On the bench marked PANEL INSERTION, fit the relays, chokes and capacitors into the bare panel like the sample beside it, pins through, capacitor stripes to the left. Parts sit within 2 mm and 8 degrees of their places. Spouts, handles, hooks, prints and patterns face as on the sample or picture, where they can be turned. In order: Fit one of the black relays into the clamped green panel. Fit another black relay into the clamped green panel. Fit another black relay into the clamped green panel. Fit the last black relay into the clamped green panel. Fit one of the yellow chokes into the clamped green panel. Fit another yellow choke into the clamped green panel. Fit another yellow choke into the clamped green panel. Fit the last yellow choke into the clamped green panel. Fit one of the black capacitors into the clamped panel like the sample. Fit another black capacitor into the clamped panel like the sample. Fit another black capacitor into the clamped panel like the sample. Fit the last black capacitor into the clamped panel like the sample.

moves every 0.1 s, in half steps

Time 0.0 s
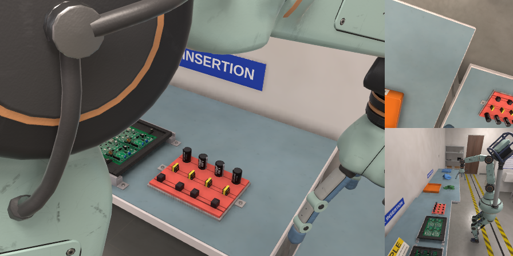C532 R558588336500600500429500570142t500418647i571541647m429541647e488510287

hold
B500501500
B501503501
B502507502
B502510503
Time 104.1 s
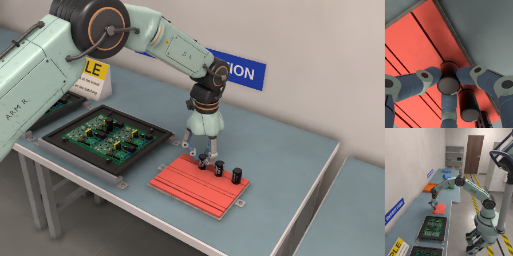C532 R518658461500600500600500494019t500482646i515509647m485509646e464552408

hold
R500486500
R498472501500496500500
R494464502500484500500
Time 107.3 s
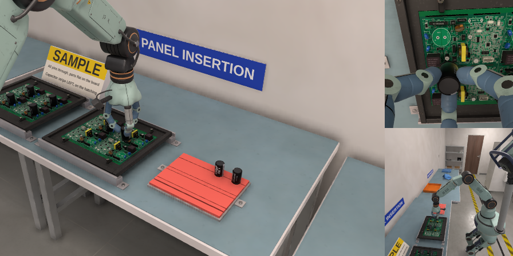C532 R463648476500600499455500589019t500482646i515509647m485509646e437535410

R463500509498460501500
R463500509501462502500
R461500510501462502500
R461500510500462500500
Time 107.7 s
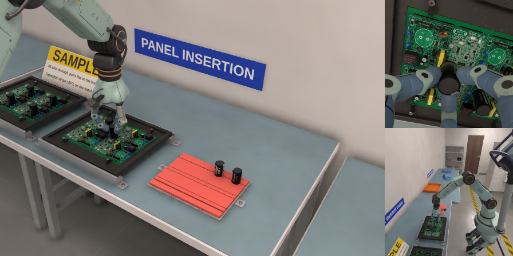C532 R454648478499600499430500572019t500482646i515509647m485509646e434535411

R464500511500462500500
R464500511500462500500
R463500509500462500500
R461502510501462502500i484489490m514491492
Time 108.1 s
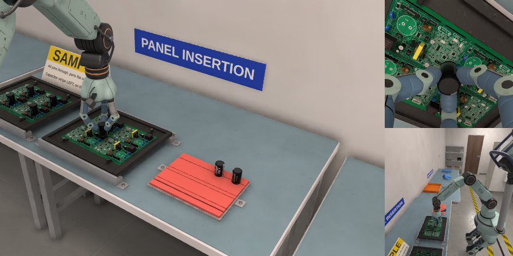C532 R446648481500600499412500548019t500482646i515509647m485509646e430535412

R464506511501460502500
R466512511500462500500
R467516508500462500500
R477518506500460500500
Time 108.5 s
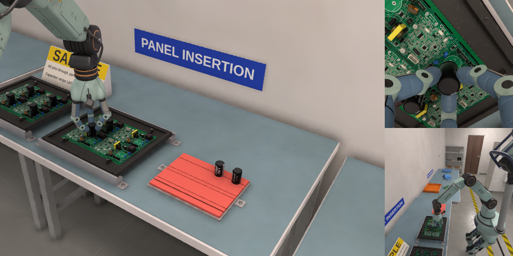C532 R439650483500600499402500521019t500482646i515509646m484509646e427536415

R489518504500464500500
R496512501501478502500
hold
hold
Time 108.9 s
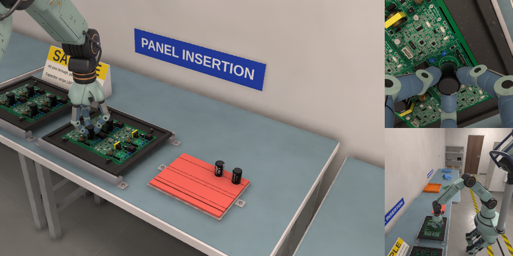C532 R438652483499600499400499507019t500482646i515509646m484509646e427537416

hold
R500504500499500498500
R499510498499500496500
R499510498
R500506500i485488491m514492493
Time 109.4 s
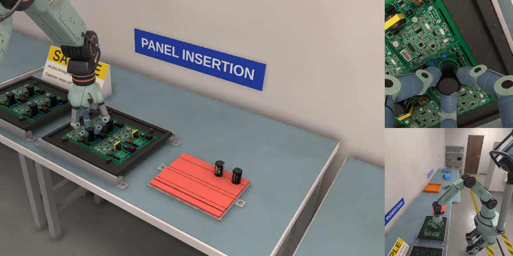C532 R438654483501600498400501507019t500482646i515509646m484509646e426538416

R501502502
hold
hold
R498500501
R497500499
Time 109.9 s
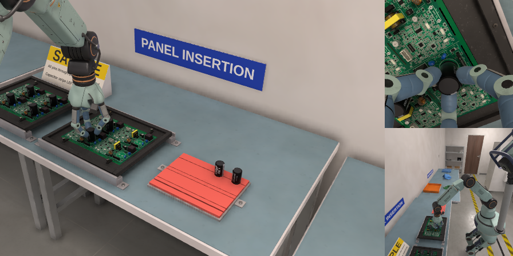C532 R438654483501600498400501507019t500482646i515509646m485509646e426538417

R499500496
R501500497
R504500499
R503502501
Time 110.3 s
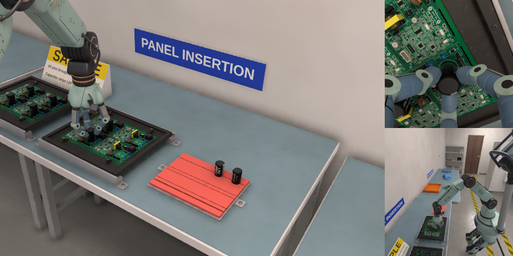C532 R438654483501600499400501507019t500482646i515509647m485509646e426538417

hold
R500502500
hold
R500500500
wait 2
R500502500
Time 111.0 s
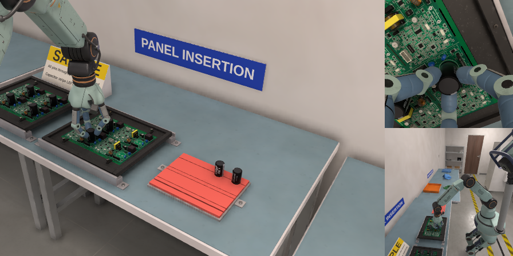C532 R438655483501600498400501507019t500482646i515509647m485509646e426538417

R500504500t500510495i488492493m510493495
Rt500504498i496497498m504498498
Rt500499500i501500500m499501500
Rt500497500i503501500m497502500
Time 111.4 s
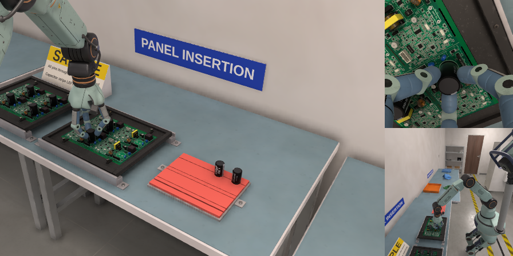C532 R438655483501600498400501507022t500481647i517510647m483510646e427538417

Rt500495500i504502500m496502500
hold
Ri503502500
hold
hold
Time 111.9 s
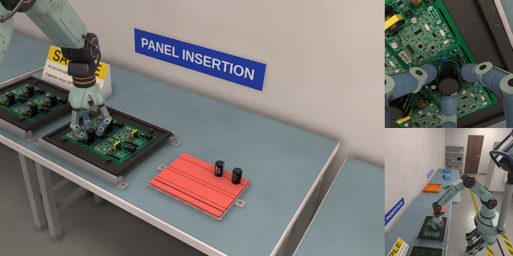C532 R438655483501600498400501507031t500477647i521512647m480512646e427538417

hold
R500486500
R508472497t500498500i502501500m498501500
R533470490
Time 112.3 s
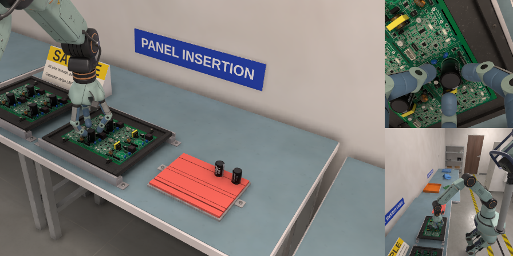C532 R439651482501600499400501507033t500476646i522512647m479512646e427537416

R561480480t500498500
R584490473500498500500
R594496472
R596500471
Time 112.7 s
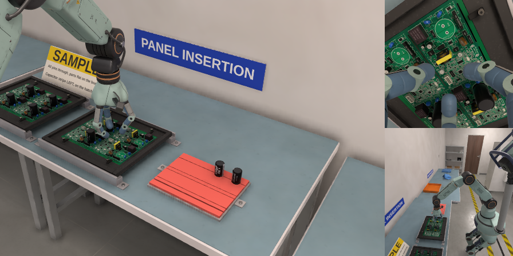C532 R457649477500600499400500506035t500474647i523513647m478513646e433535412

R593502470
R595502469
R597500469
R593500470
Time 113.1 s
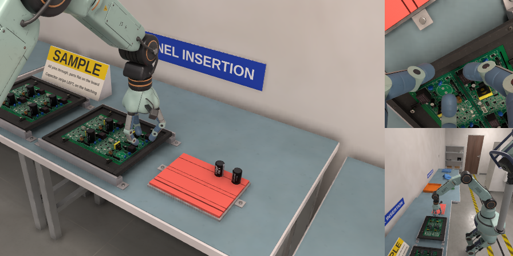C532 R479650470500600499400500506035t500474647i523513647m478513646e442537409

R594500472502500499500
R594500472
R593500470
R595500469
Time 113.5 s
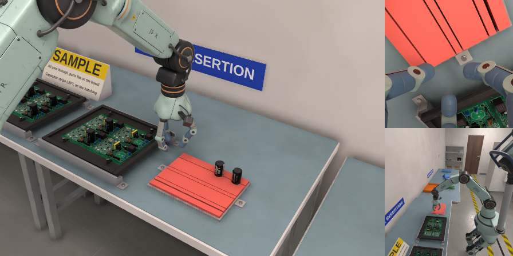C532 R499650464500600500400500506035t500474647i523513647m478513646e452540407

R595500469
R595500469500498500500
R591502471
R582506474
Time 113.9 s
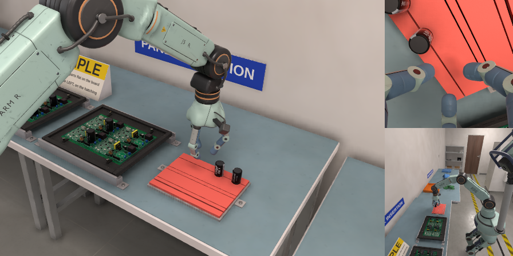C532 R519650457499600500400499505035t500474647i523513647m478513646e462547405

R571510478
R548514485
R525516493
R509510497
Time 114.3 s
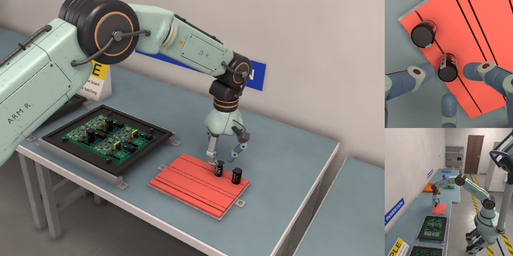C532 R529653455499600500400499505035t500474647i523513647m478513646e469553404

R502504499
hold
hold
R500514500
R500526500
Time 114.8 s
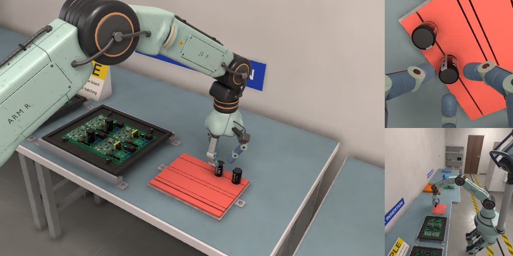C532 R529654454500600500400500505035t500474647i523513647m478513646e469554404

R500526500
R500518500
hold
R500502500
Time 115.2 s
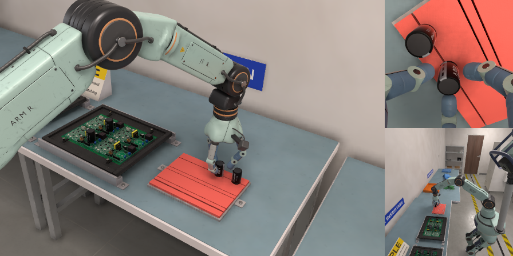C532 R529658454500600500400500505035t500474647i523513647m478513646e470556405

Rt500505500i495497500m503498500
hold
Rt500505500i495497500m503498500
Rt500505500i495497500m504498500
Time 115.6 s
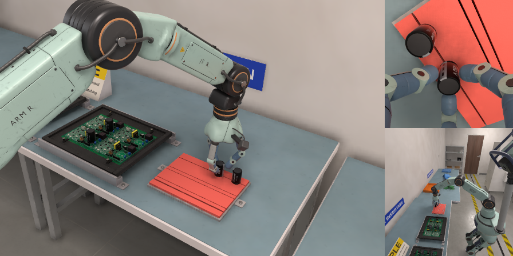C532 R529658454500600500400500505027t500479647i518510647m481511646e470556405

Rt500505500i495497500
Rt500505500i495497499m504498500
Rt500502499i496498498m503498499
Rt500507496i490495494m509495495
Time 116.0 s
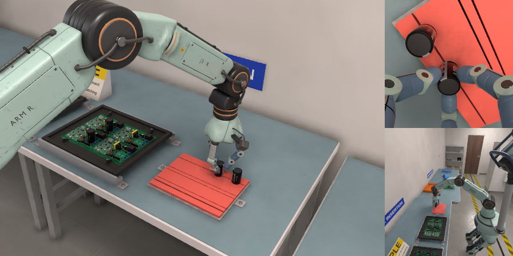C532 R529658454500600500400500505021t500482647i516509647m483510647e470555405

Rt500511494i485491491m515491492
Rt500513494i484490491m516491491
Ri484491491
hold
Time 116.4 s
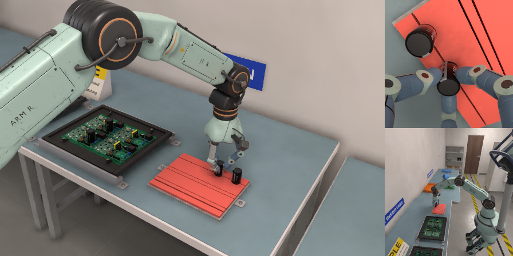C532 R529658454500600500400500505019t500483646i515508646m483510646e470556405

hold
R500488500
R500474500500502500500
R497468503500516500500
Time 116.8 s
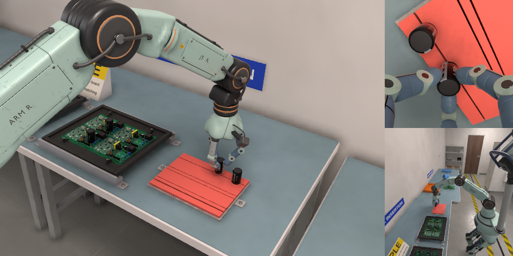C532 R529655455500600500400500508019t500483646i515508646m483510646e469554404

R493470505500530500500
R488476507500536500500
R482478509500540500500
R478482510500540500500
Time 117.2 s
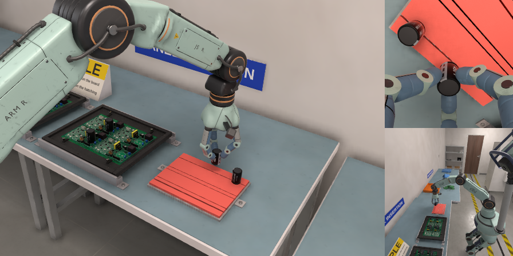C532 R526649456500600500406500535019t500483646i515508646m483510646e467551404

R475486513500540500500
R475492513500538500500
R473496514499538503500
R473496514501538502500
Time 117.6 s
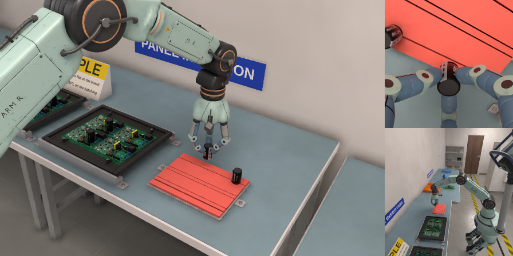C532 R520648459499600499421500561019t500483646i515508646m483510646e464548405

R473498514500538500500
R471500515500540500500
R474500516500540500500
R473498514500538500500
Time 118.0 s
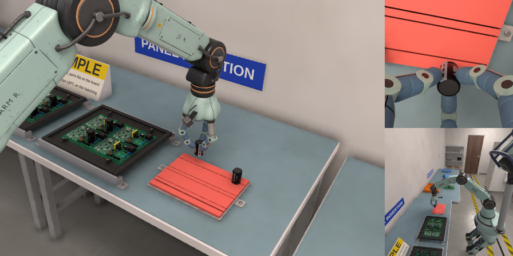C532 R514648462500600500442500582019t500483646i515508646m483510646e461547406

R471500515500538500500
R471500515500540500500
R473500514500540500500
R473500514500538500500
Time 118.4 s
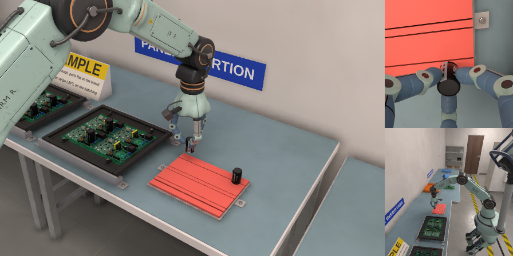C532 R508648465500600499469501595019t500483646i515508646m483510646e458545407

R473500514500538500500
R473500514501538502500
R473500514501538502500
R473500514498538501500
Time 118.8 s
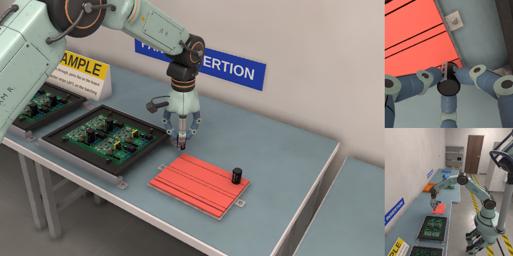C532 R502648469499600499498501600019t500483646i515508646m483510646e455544409

R473500514498538501500
R471500515500540500500
R473500512500540500500
R473500512500538500500
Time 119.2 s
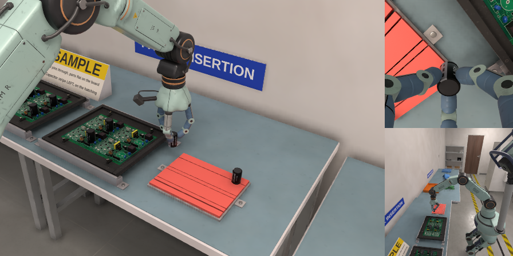C532 R496648471499600499527502596019t500483646i515508646m483510646e452544410

R473500514500538500500i485491492
R472498517500540500500
R471498515500540500500
R473500514500538500500
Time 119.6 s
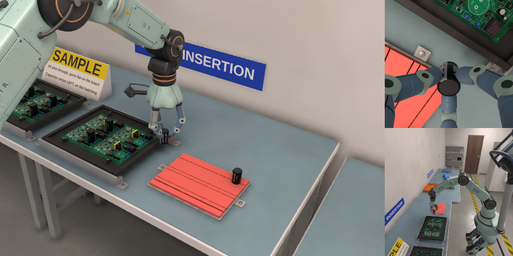C532 R490647475499600499554501584019t500483646i515508646m484510646e449543411

R471500515500538500500
R471500515500538500500
R473500514500540500500
R473500514500540500500
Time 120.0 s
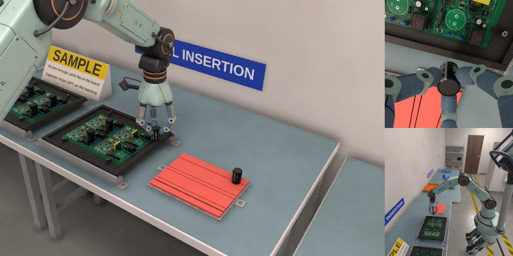C532 R484648478499600499577501564019t500483646i515508646m484510646e447543413

R473500514500538500500
R473500514500538500500
R473502514500538500500
R473506514500538500500
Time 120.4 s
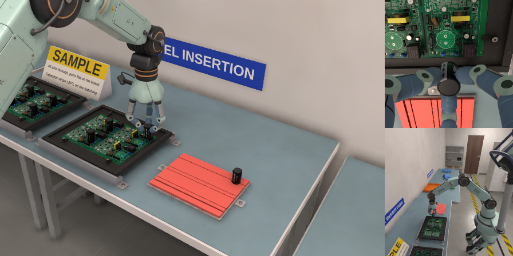C532 R478648481499600499592501539019t500483646i515508646m484510646e444543414

R473508514500540500500
R475510513500538500500
R478514510500538500500
R484518508500540500500
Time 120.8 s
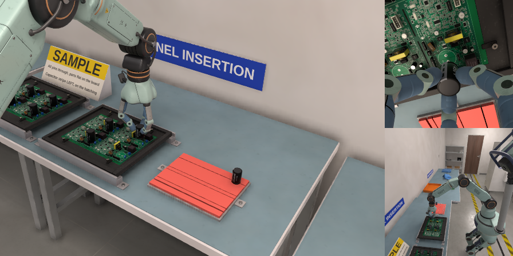C532 R472651484499600498599501510019t500483646i515508646m484510646e442544416

R491518505500536500500
R496512501500522500500
R498504501
hold
hold
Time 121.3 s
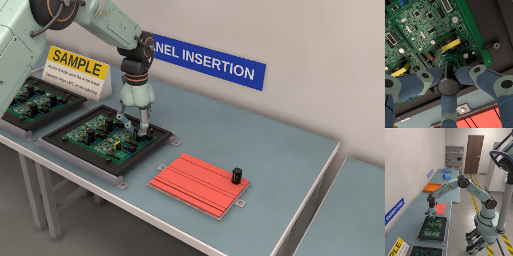C532 R471653484499600498600501496019t500483646i515508646m484510646e442545417

R500504500
R500506500500502500500
R500508500
R500506500
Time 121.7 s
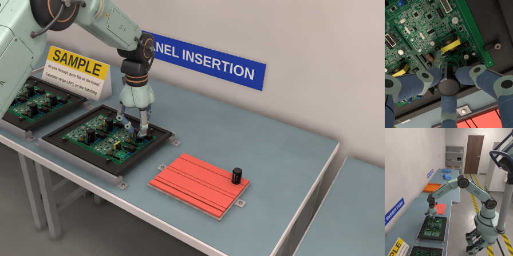C532 R471654484499600498600501495019t500483646i515508646m484510646e442545418

R500504500
R501502502
R499500503
R498500501
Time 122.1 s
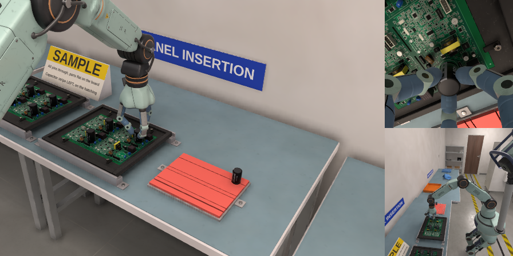C532 R471654484499600498600501496019t500483646i515508646m484510646e442546418

R497500497
R499500496
R501500497
R504500499
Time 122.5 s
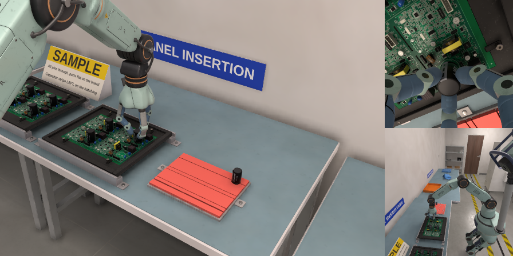C532 R471654484499600499600501496019t500483646i515508646m484510646e442545418

R503502501
hold
hold
hold
R500502500
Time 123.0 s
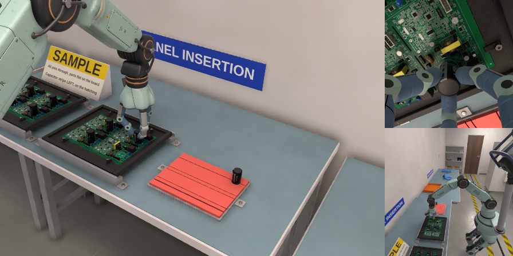C532 R471655484499600498600501496019t500483646i515508646m484510646e442546418

R498504501t500509496i489494495m512493494
R500504500t500503498i496498498m504497498
R500502500t500499500i501500500m499500500
Rt500497500i503501500m497502500
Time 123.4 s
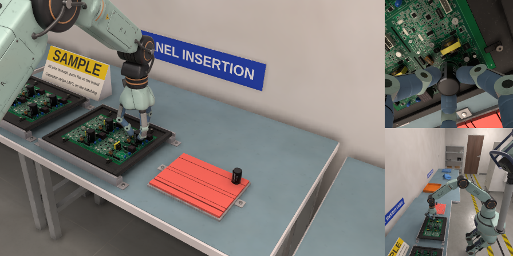C532 R471655484499600498600501496022t500481646i516509647m482510646e442546418

Rt500496500i504502500m496502500
hold
Rt500497500i503502500m499501500
hold
hold
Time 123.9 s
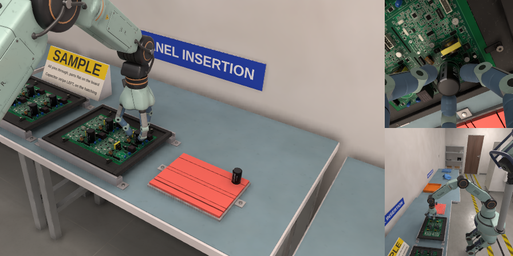C532 R471655484499600498600501496031t500477646i520511647m479512646e442546418

Rt500499500i501501500
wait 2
R502484499
R507470495t500498500i502501500m498501500
R531472485
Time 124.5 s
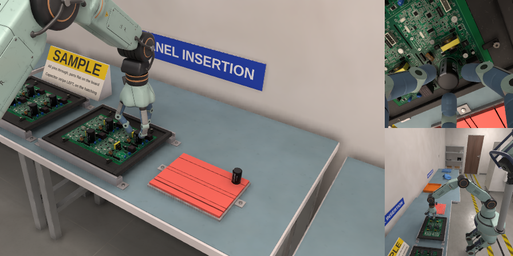C532 R472652484499600498600501496032t500476646i521512647m479512646e442545417

R557482470
R578492458
R590496450501500497500
R594500448
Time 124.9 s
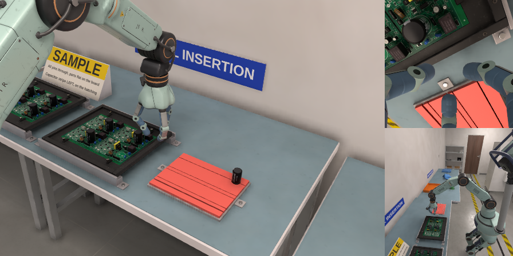C532 R488650475499600499600501496035t500474646i523513647m478513646e449543412

R594500448
R595500450
R594500448
R594500448
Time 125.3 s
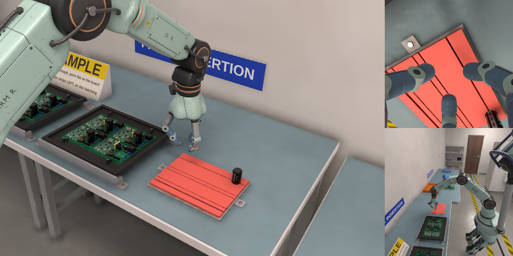C532 R508650464499600499600501496036t500474646i523513647m478513646e458546407

R594500448
R595502450
R593502451
R580506458
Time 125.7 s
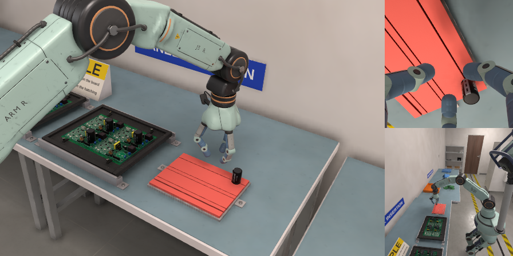C532 R529650453499600499600501496036t500474646i523513647m478513646e468552403

R565510463
R542514476
R523516487
R509512495
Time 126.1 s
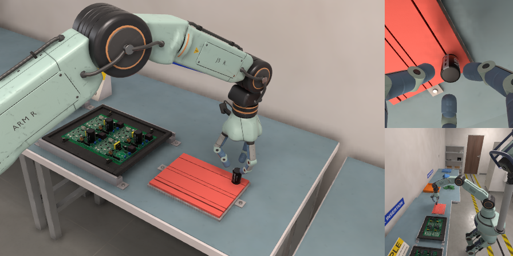C532 R539653448499600499600501496036t500474646i523513647m478513646e474557401

hold
R500500500502500499500
hold
hold
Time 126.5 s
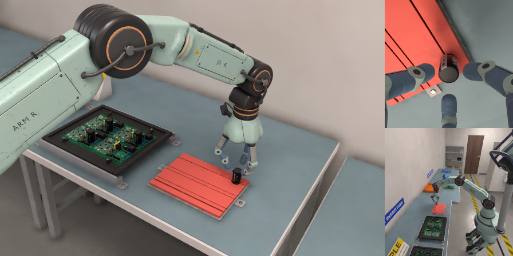C532 R540653447500600500600500496036t500474646i523513647m478513646e475557401

R501512502
R501524502
R499526503500498500500
R498518501
